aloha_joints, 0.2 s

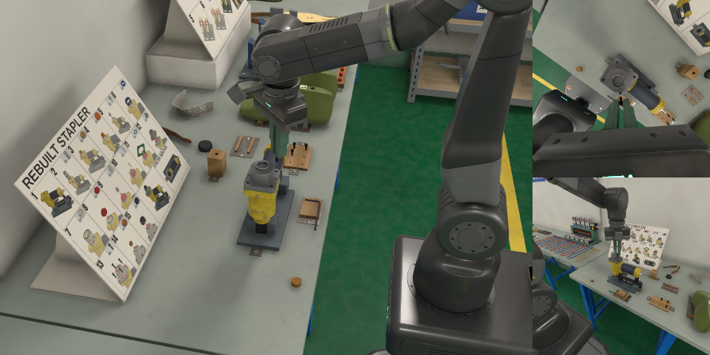R joints 3 13 99 0 68 -47, 419 -86 1010, 0 -1 -100, 70 -72 1, 7. Torso joints 403. Base. Camera 261 821 1673, 15 -77 -62, -98 -20 1
[0.057, 0.225, 1.727, -0.005, 1.187, -0.828, 0.06, 0.403, 0.000, 0.000, 0.000]

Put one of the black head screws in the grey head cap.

[0.050, 0.235, 1.740, -0.001, 1.164, -0.827, 0.00, 0.403, 0.000, 0.000, 0.000]
